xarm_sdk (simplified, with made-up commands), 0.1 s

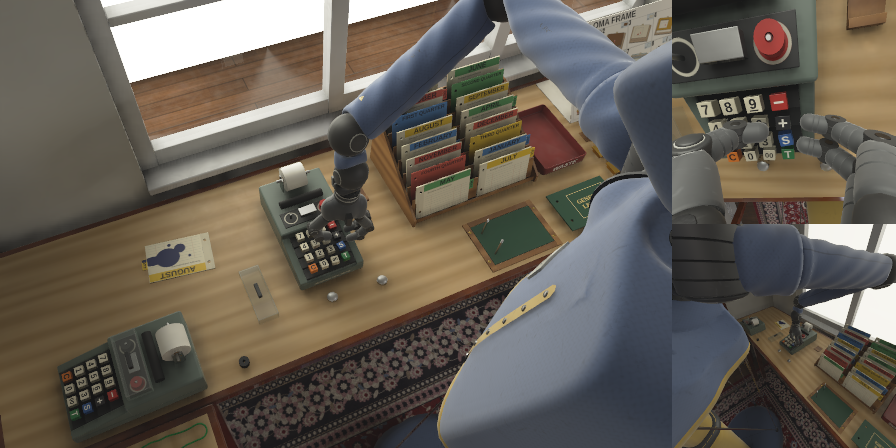R 608 -206 80, 5 6 -100, -64 -77 -7, 34, tips 0 -29 159, 15 28 160, -15 27 160. Base. Camera 177 454 1357, 30 -45 -84, -80 -60 3
arm.set_servo_cartesian([608.0, -206.3, 80.3, -175.8, 0.0, -39.6])
arm.set_gripper_position(191)
arm.move_thumb(0.0, -29.4, 158.6)
arm.move_index(15.2, 27.9, 160.1)
arm.move_middle(-15.2, 26.9, 159.9)
base.move(0.0, 0.0, 0.0)

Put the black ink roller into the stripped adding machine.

arm.set_servo_cartesian([608.1, -206.1, 81.4, -175.8, 0.0, -39.6])
arm.set_gripper_position(193)
arm.move_thumb(0.0, -29.3, 158.6)
arm.move_index(15.2, 28.1, 160.0)
arm.move_middle(-15.2, 27.0, 160.0)
